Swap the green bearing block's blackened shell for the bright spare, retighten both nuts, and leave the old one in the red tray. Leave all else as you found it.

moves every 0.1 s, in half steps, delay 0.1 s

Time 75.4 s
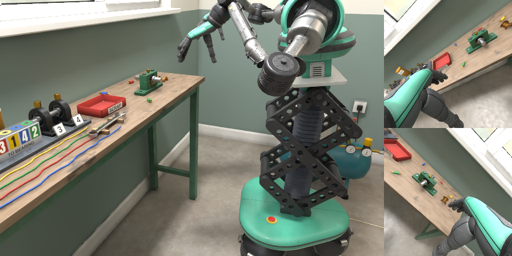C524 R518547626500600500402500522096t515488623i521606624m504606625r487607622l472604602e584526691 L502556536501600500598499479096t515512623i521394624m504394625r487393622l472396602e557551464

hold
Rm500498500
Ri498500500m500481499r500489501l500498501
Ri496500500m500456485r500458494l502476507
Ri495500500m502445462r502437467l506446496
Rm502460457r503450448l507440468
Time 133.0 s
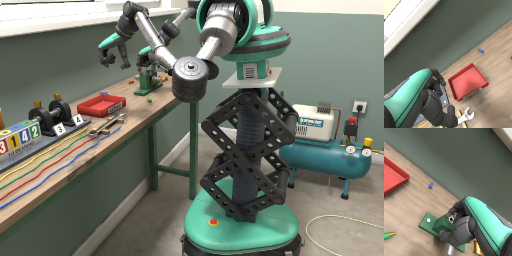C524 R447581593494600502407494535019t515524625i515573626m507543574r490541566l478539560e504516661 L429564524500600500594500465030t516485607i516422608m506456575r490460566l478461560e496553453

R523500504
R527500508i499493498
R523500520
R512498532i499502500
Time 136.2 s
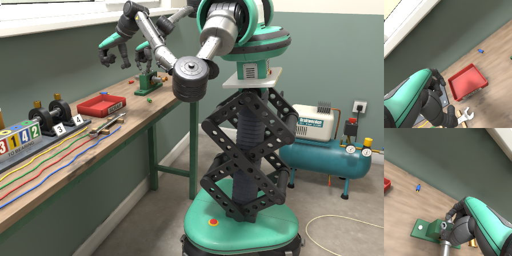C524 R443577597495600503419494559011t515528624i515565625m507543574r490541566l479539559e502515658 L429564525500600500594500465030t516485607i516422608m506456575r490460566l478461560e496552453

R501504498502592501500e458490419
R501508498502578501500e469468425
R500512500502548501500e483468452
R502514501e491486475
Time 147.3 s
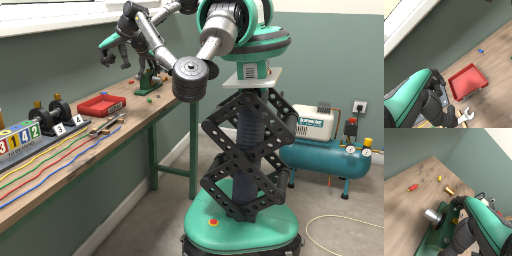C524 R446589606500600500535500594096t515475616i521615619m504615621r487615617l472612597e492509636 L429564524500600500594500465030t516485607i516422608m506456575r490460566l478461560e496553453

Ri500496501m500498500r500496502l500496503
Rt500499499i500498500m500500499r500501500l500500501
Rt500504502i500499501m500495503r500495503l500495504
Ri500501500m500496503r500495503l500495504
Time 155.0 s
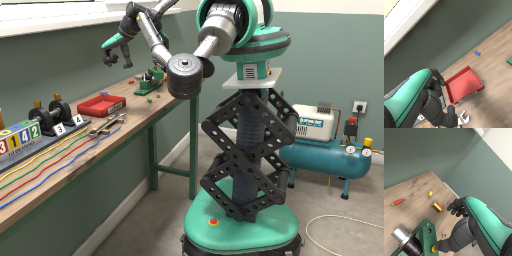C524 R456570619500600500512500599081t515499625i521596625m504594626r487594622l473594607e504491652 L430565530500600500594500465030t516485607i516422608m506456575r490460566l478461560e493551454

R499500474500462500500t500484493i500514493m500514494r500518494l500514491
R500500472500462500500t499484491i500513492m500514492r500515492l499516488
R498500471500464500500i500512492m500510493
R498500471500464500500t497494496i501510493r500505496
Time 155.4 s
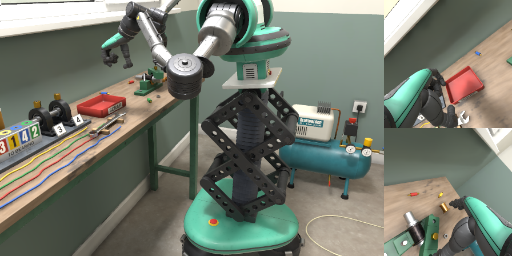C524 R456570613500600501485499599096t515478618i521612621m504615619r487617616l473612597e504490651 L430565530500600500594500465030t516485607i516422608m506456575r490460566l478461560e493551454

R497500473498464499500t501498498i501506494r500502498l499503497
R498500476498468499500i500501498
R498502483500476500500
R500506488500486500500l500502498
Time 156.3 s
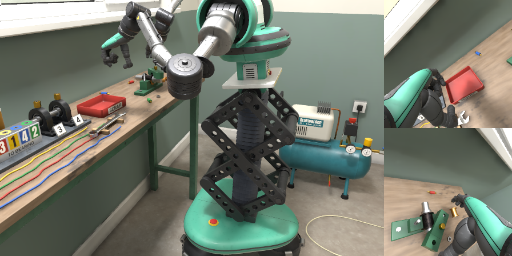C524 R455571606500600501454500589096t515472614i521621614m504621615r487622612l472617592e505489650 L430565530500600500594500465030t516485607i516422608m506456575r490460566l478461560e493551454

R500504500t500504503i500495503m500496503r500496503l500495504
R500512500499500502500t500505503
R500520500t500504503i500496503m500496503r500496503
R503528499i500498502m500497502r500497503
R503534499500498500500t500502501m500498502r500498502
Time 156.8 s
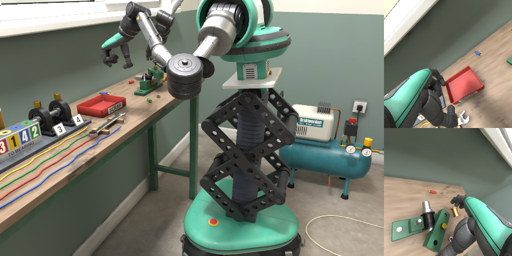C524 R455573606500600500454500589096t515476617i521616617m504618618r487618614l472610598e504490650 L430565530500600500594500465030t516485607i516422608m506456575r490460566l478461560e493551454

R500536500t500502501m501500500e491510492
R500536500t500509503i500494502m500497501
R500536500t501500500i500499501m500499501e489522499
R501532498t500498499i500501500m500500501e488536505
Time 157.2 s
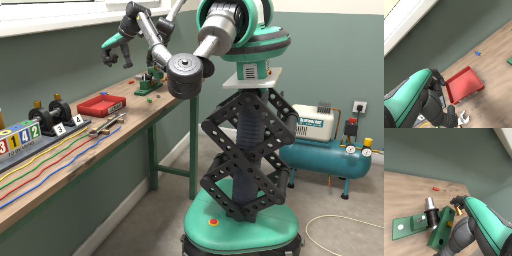C524 R455581606500600500453500588096t515481619i521614619m504616619r487616616l473610598e502493649 L430564530500600500594500465030t516485607i516422608m506456575r490460566l478461560e493550454

R500524500e491530509
R500514500e498518508
Re497510501
hold
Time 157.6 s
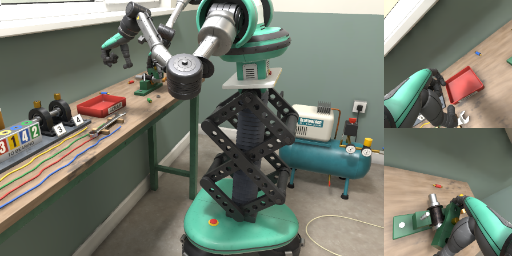C524 R455586606500600500453500589096t515479618i521615619m504615620r487616616l473610598e500499650 L430565530500600500594500465030t516485607i516422608m506456575r490460566l478461560e493551454

hold
hold
Rt500505503i500498501m500494503r500494503l500491506
hold
Rm500495503r500494503
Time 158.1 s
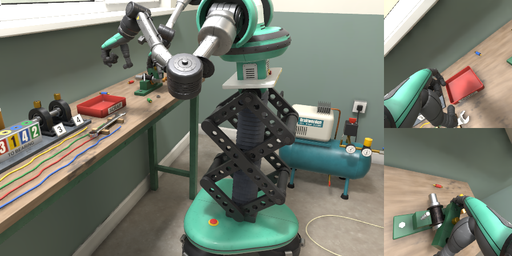C524 R455586606500600500454500589096t515480618i521616619m504614621r487615617l472607600e500499650 L430565530500600500594500465030t516485607i516422608m506456575r490460566l478461560e493551454

Rt501505503m500495503r500496503l500496502
Rm500498501r500496502l500496502
Rt500505501i500496502l499504498
Rt500519504i500489504m500495500r500497501
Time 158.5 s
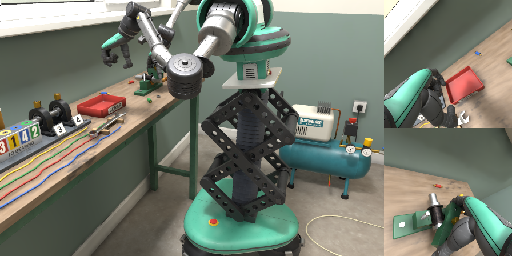C524 R455586606500600500453500589096t515482621i521616619m504610624r487608621l473599605e500499650 L430565530500600500594500465030t516485607i516422608m506456575r490460566l478461560e493551454

Rt500531504i500483505m500490501r501497501
Rt500531503i500481505m500488501r501495501
Ri499482505m500487502r501494502
Rt500527503r501494501
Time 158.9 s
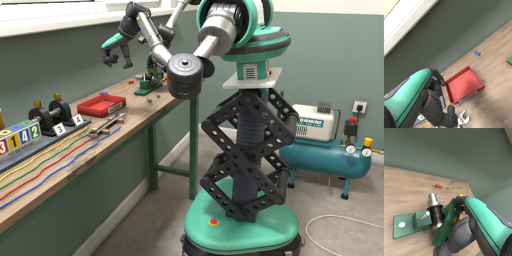C524 R455586606500600500454500589096t515491623i521612620m504609624r487606622l471604603e500499650 L430565530500600500594500465030t516485607i516422608m506456575r490460566l478461560e493551454

Rm500486502
Rr501499500
Rr501504499
hold
R499498502i499481506r502501500
R498496503502500501500
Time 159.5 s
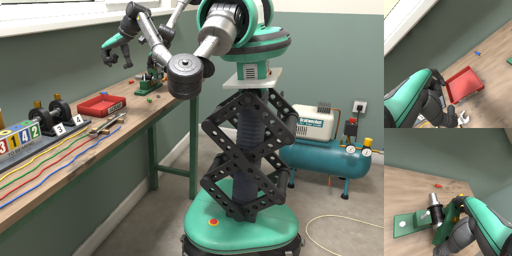C524 R455586605500600500453500589096t515491623i521613619m504611624r487604622l471604603e500499650 L430565530500600500594500465030t516485607i516422608m506456575r490460566l478461560e493551454

R498494503503500502500t499526502m500483502r502497501
R498490503503500502500
R498488503
R498486503
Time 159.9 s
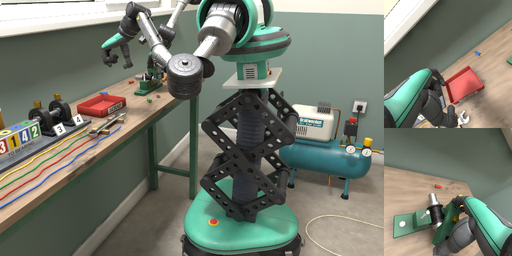C524 R455586605499600502453498588096t516492623i521613619m504611624r487603623l471604603e500498649 L430565530500600500594500465030t516485607i516422608m506456575r490460566l478461560e493551454

R498484503
R498486503
Rt498525502i499479506m500482502
hold
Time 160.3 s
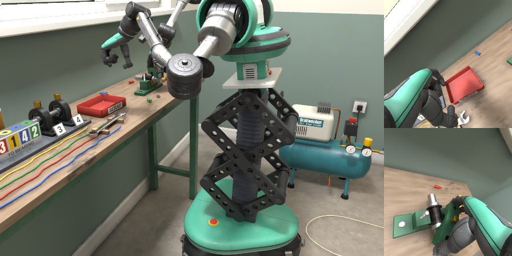C524 R455584605499600502453498588096t516492623i521614619m504611624r487603623l471604603e500498649 L430565530500600500594500465030t516485607i516422608m506456575r490460566l478461560e493551454

hold
R495490504
R495486504
R496482507500500500500t497524502i499478506
R496480507
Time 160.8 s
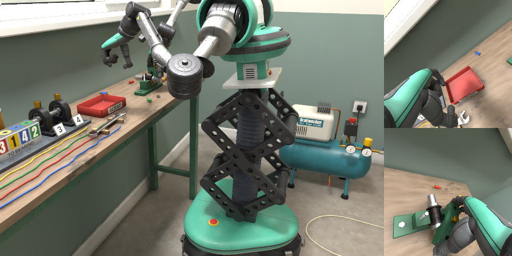C524 R455583605500600501453499588096t515492623i521613619m505611624r488602623l471604603e501497650 L430565530500600500594500465030t516485607i516422608m506456575r490460566l478461560e493551454

R496478507
R497476505
R497476505
R497476505
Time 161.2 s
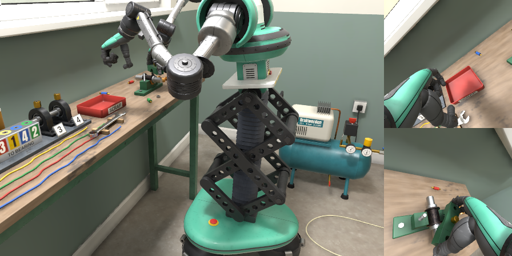C524 R455581605500600501453499588096t515492623i521613619m505611624r488602623l471604603e501496650 L430565530500600500594500465030t516485607i516422608m506456575r490460566l478461560e493551454

R497474505
R497472505t497524502r502500499
R500474500
R501474498m499481502r502501499
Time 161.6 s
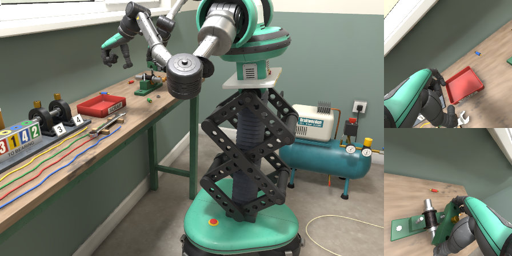C524 R455577606499600501453498588096t514492623i521613619m505611624r488602622l471604603e503494651 L430565530500600500594500465030t516485607i516422608m506456575r490460566l478461560e493551454

Ri499478506r501505499
hold
Rr501503500
Rt498523502r501496501
hold
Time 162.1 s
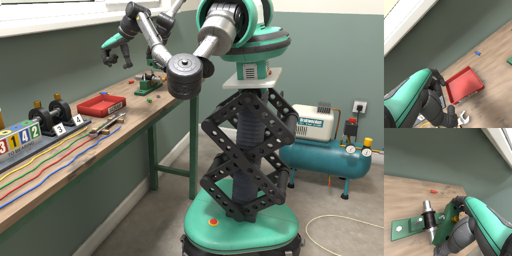C524 R455574606499600502453498588096t514492623i521613619m504611624r488606622l471604603e503493651 L430565530500600500594500465030t516485607i516422608m506456575r490460566l478461560e493551454

R504494509498502499500
R510494519497504498500t499523502r502499500
R520494539498510499500
R529496555500514500500 L503498504
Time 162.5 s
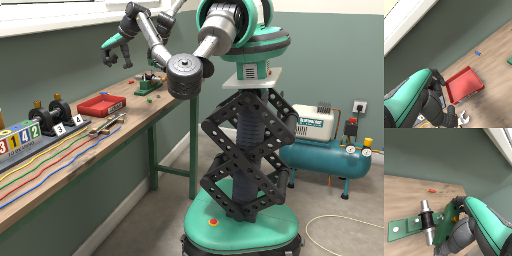C524 R456574609500600500455500589096t514492623i521613619m504611624r488603622l471604603e504493654 L430565530500600500594500465030t516485607i516422608m506456575r490460566l478461560e493551454

R537496569500516500500i499477506r501501500 L504502514
R540494575500518500500 L506504531
R542494581500518500500 L512510557e460504526
R542494581500518500500t499522502r501498500 L515514579e444526551
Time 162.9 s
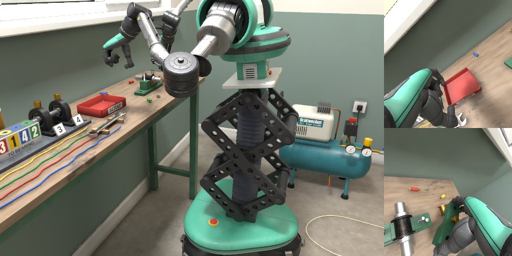C524 R464574624500600500466500594096t514492623i521613619m504611624r488604622l471604603e513493664 L431565534500600500594500465030t516485607i516422608m506456575r490460566l478461560e491550455

R544496582501520498500 L518518595
R542494581503520499500 L519518602
R542494581503520499500r501502499e566502542 L518518604503500499500
R543494579500518500500e571506537 L519518602
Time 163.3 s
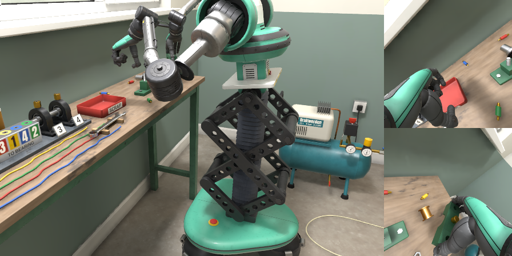C524 R472574641500600500480500598096t515492623i521613619m504611624r488603622l471604603e526494675 L434569555500600500594500465030t516485607i516422608m506456575r490460566l478461560e478557469

R543494579500518500500e577512539 L520518600
R543494579501520498500r501503500e574522535 L521520601
R542494581503520499500e576528531 L520518600
R543496579501518498500r502500500e578540528 L520520599
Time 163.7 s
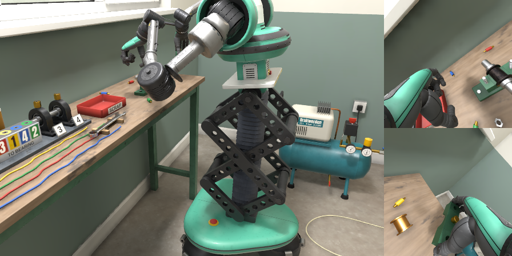C524 R481574658500600499494501600096t515492623i521613619m504611624r488605622l471604603e542497683 L438574577500600500594500465030t516485607i516422608m506456575r490460566l478461560e470564490

R543494579500518500500t499521502r502496501e583546524 L522522592
R543494579502520501500e579558519 L526524585
R543494579503520499500 L527524575
R543494579503520499500 L526522565
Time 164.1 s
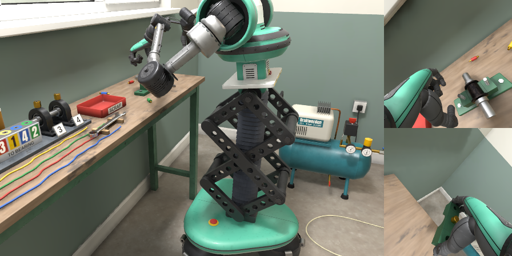C524 R490574675500600500508501600096t515492623i521613619m504611624r488604622l471604603e559507689 L443578596500600500593500464030t516485607i516422608m506456575r490460566l478461560e467567508

R541494578502518501500 L519518547
R541494578500518500500 L513512530
R541494578500518500500 L507506516
R541494578503520499500 L503500504
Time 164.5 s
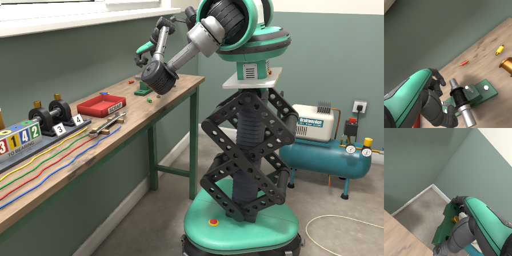C524 R499574692500600499521501598096t515492623i521613619m504611624r488603622l471604603e574516689 L447582605500600500593500464030t516485607i516422608m506456575r490460566l478461560e469568517

R539494570503518499500
R531494559502514501500t498521502i499476506m500480502r501499500
R520494541500510500500
R513494526501506498500
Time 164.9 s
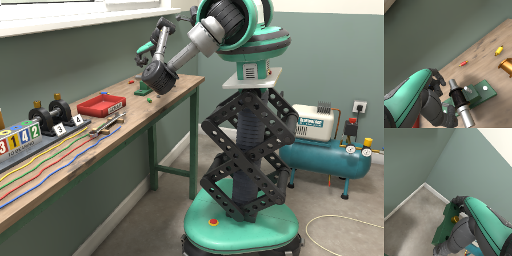C524 R506573707499600499533501594096t515492623i521613620m505611624r488603622l471604603e583521687 L447582606500600500593500464030t516485607i516422608m506456575r490460566l478461560e469568518

R506494510
R502494501
hold
hold
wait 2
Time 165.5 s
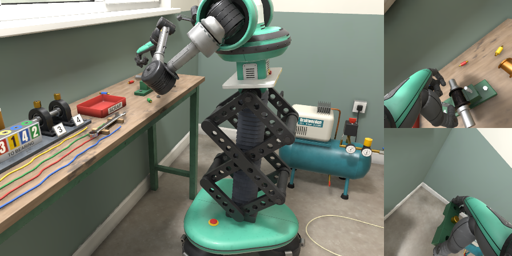C524 R508573709500600500534500594096t515492623i521613620m505611624r488603622l471604603e584522686 L447582606500600500593500464030t516485607i516422608m506456575r490460566l478461560e469568518

R499494497
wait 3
L503508499
L504516500
L504524500
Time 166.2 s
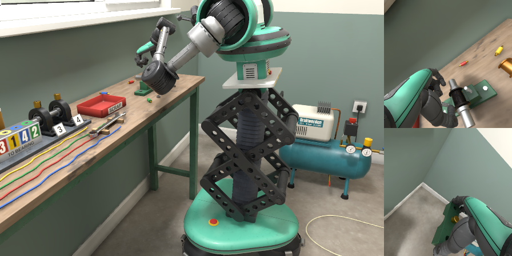C524 R507573709500600500534500594096t515492623i521613620m505611624r488603622l471604603e584522687 L447583606500600500593500464030t516485607i516422608m506456575r490460566l478461560e469568518

L504526500
Ri499475507m499479503r501500500 L503524499
L501520498
L501514498
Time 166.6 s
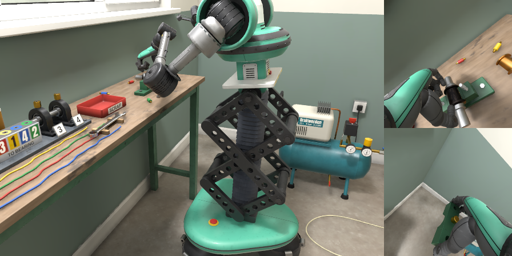C524 R507573709500600500534500594096t515492623i521613620m504611625r488603622l471604603e584522687 L448588606500600500593500464030t516485607i516422608m506456575r490460566l478461560e471570516

L501510498
hold
hold
hold
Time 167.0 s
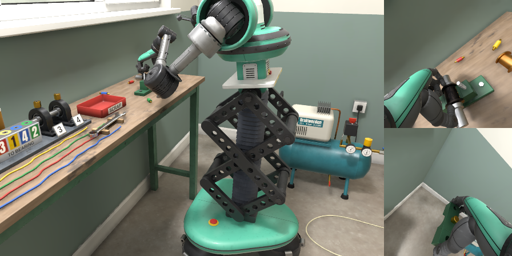C524 R507573709500600500534500594096t515492623i521613620m504611625r488603622l471604603e584522687 L448590606500600500593500464030t515485607i516422608m506456575r490460566l478461560e471571516

L500500500
Lt501498499i501503500
Lt501496499i501505500
Lt501496499
Lt501495500i499500500
Lt500499500i500501499
Lt500498500i501504499m500500498r500500499l500500499
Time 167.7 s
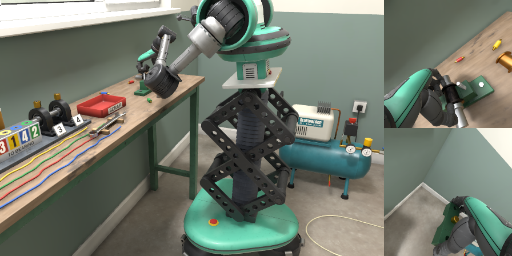C524 R507573709500600500534500594096t515492623i521613620m504611625r488603622l471604603e584522687 L448590606500600500593500464026t517481606i516424608m506456575r490460566l478461560e471571516

Rt498521502i499473506m500479502r502500500 Lt500496499i501507498m500500497r500500497l501500497
Lt500495499i501508498m500500497
Lt500494499m500500497r500500497l501499497
R501494498i498476506 Lm500500497r500500497l501500497
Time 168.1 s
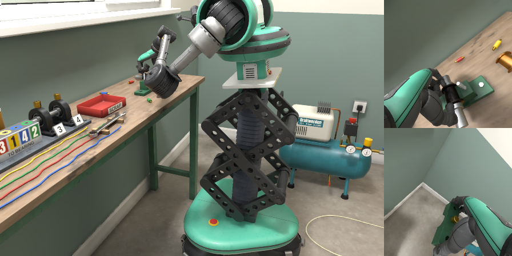C524 R507573709500600500534500594096t515491623i521613620m505610625r488603622l471604603e584522687 L448590606500600500593500464025t516481606i516425607m506456572r490460564l479461557e471571516

Lm500500497r500500497l500500498
Lm500500497r500500497l500500498
hold
Lm500500497r500499497l500499498
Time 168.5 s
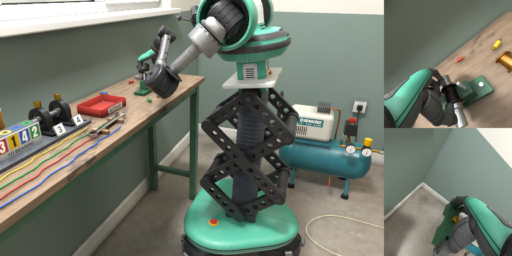C524 R507573709500600500534500594096t515491623i521613620m505610625r488603622l471604603e584522687 L448590606500600500593500464025t516481607i516425607m506456567r490460560l479460554e471571516

hold
Lm500500497l500499498
L500498496t501494498m500499498r499499498
Ri499475506
hold
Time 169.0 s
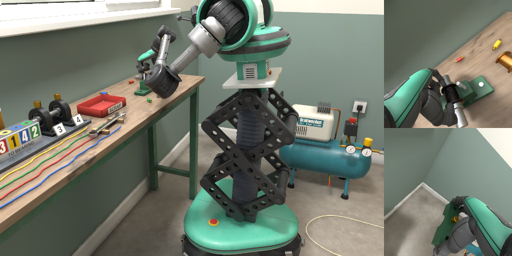C524 R507573709500600500534500594096t515491623i521613620m505610625r488603622l471604603e584522687 L448590606500600500593500464025t516481607i516425607m506456564r490459557l478459552e471571516

Lm500499499r500498499l500499499
hold
L501496498
L501492498
L500482500
